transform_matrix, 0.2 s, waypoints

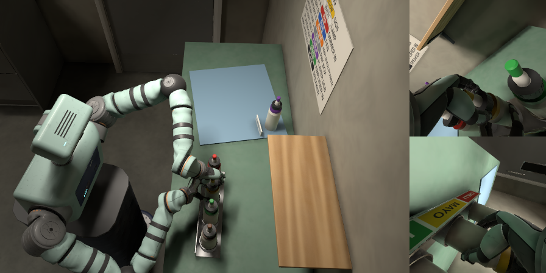R 541 97 96, 84 11 -53, -13 99 0, 50, tips 13 7 105, 18 70 105, 3 70 105. L 545 94 177, 0 0 -100, -89 -46 0, 37, tips 13 -14 104, 20 -64 105, 5 -64 105. Base. Camera 621 -439 1306, -11 54 -83, 98 20 0
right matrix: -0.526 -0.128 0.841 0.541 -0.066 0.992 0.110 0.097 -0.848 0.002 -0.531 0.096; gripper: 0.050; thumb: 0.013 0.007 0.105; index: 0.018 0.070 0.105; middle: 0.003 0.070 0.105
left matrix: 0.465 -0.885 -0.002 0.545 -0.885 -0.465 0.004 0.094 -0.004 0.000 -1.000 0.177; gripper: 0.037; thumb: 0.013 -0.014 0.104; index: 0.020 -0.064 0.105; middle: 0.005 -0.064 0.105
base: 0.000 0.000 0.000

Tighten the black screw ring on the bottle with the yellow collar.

right matrix: -0.526 -0.128 0.840 0.541 -0.069 0.992 0.109 0.098 -0.847 -0.001 -0.531 0.095; gripper: 0.035; thumb: 0.015 0.043 0.096; index: 0.017 0.047 0.101; middle: 0.004 0.055 0.102
left matrix: 0.030 -1.000 -0.001 0.545 -1.000 -0.030 -0.005 0.096 0.005 0.001 -1.000 0.176; gripper: 0.022; thumb: 0.014 -0.040 0.097; index: 0.019 -0.050 0.102; middle: 0.005 -0.050 0.101
